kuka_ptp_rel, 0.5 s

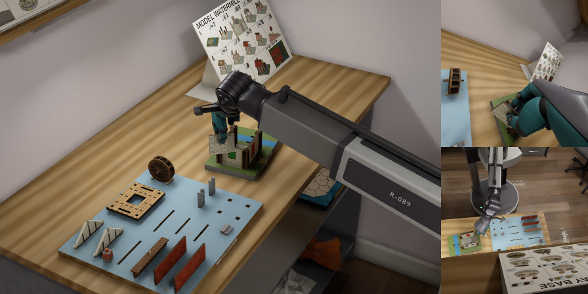R joints 25 99 179 -25 -71 41, 694 -374 997, -2 -1 -100, 42 -91 0, 0, tips 15 39 121, 24 54 121, 5 54 122, -8 29 64, -17 31 56. Torso joints 592. Base. Camera 336 1049 1954, 20 -80 -56, -97 -24 -2

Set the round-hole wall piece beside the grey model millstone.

PTP_REL {A1 4.66, A2 -0.27, A3 51.1, A4 -6.58, A5 -6.81, A6 13.45}
SET_thumb({thumb_x -1.0, thumb_y 0.1, thumb_z 0.2})
